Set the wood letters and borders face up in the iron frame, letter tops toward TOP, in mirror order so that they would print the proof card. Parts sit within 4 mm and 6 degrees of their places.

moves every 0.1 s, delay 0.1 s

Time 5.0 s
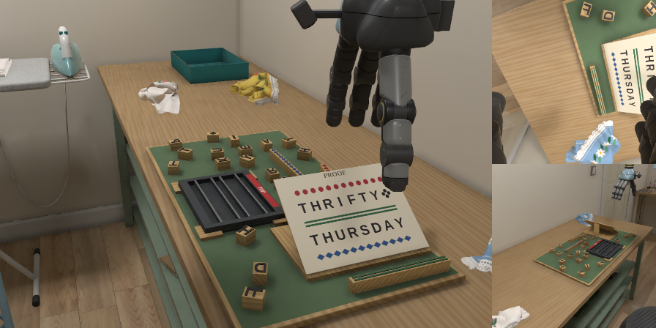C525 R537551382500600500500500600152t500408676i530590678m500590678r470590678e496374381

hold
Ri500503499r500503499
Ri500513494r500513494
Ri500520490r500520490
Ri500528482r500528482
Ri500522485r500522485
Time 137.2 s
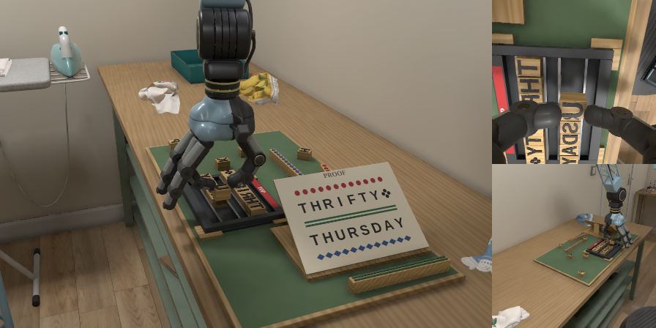C525 R489604452497600499406497465022t500475658i530603672m500521660r470603672e477433507

hold
R500502501
R500505502501500499500
R500509502
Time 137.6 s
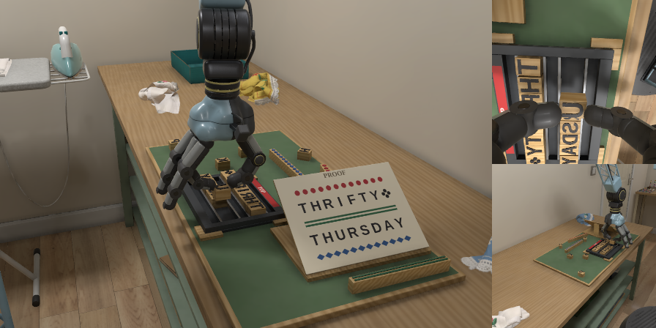C525 R489604452497600499406497465022t500475658i530603672m500521660r470603672e477434507

R499512501501500499500
R500512500
R500509500
R500506501
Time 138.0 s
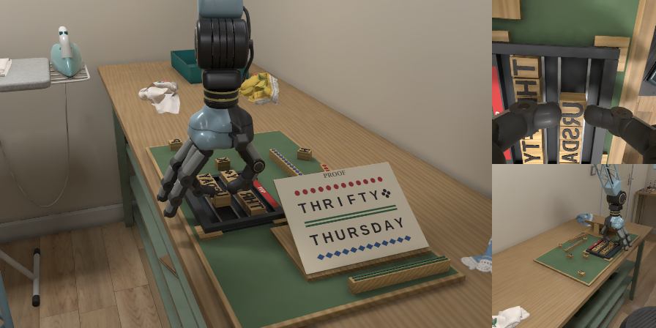C525 R489608453498600500406498465022t500475658i530603672m500521660r470603672e476439509

R499505500
R499505501
R498505503
R498503504
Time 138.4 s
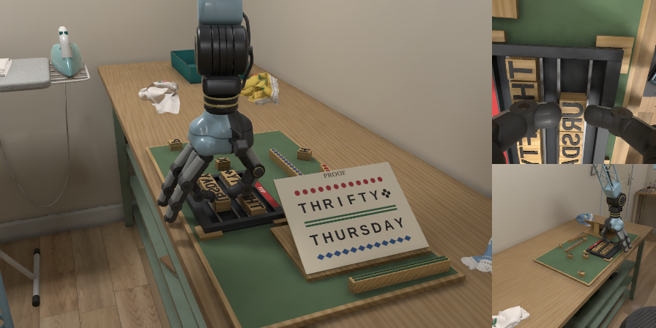C525 R489610453498600500406499465022t500475658i530603672m500521660r470603672e476441509

hold
R500500501
hold
hold
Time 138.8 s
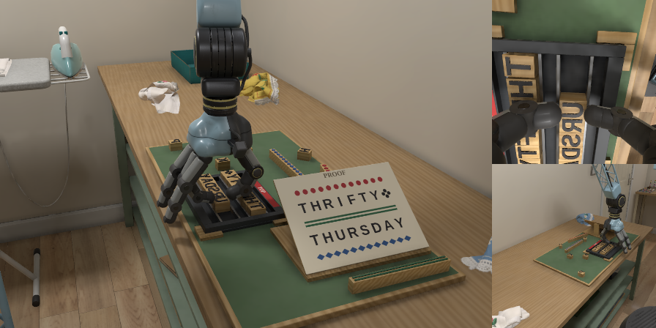C525 R488611454498600500406499465022t500475658i530603672m500521660r470603672e476442510

Rt500502499m500496498
Rt500501500m500499500
Rt500499500m500501500
hold
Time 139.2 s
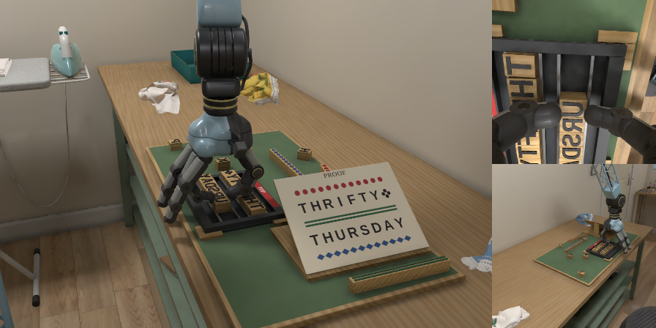C525 R488611454498600500406499465022t500475658i530603672m500521660r470603672e476442510

Rt500498500m500502500
Ri500509495m500503500r500509495
Ri500514491r500514491
hold
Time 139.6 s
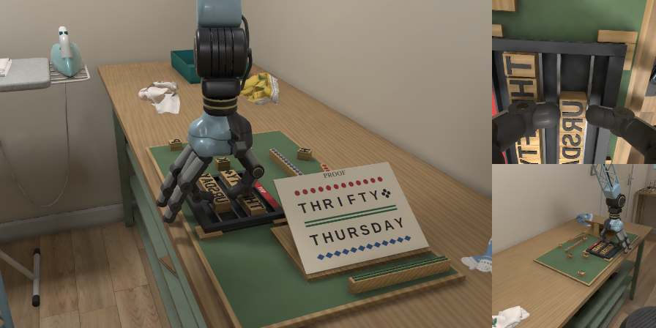C525 R488611454498600500406499465026t500474658i530608670m500523660r470607670e476442510

Ri500510493r500510492
Ri500508494r500508494
Ri500507494r500507494
hold
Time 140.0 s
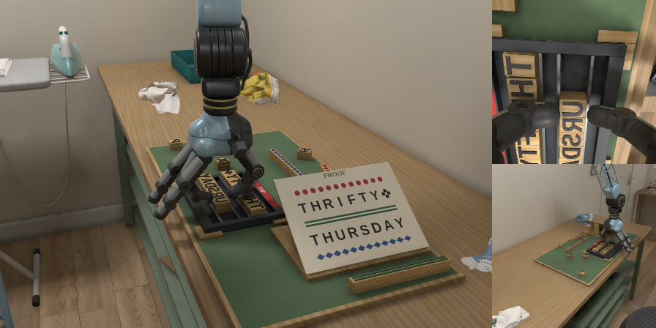C525 R488611454498600500406499465027t500473658i530621660m500524660r470621660e476442510

Rr500501499
Ri500502498
R500493499m500501500r500503497
R500481500r500504496
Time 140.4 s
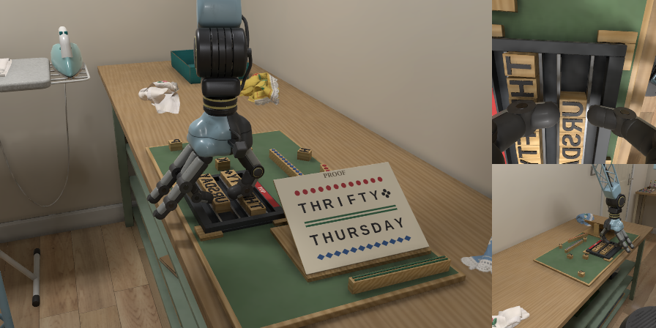C525 R488611454498600500406499465027t500473658i530620661m500524660r470621661e476442510

R504476505500502500500r500504496
R510483515500505500500i500505496r500503497
R519492527500509501500
R527496540500513501500
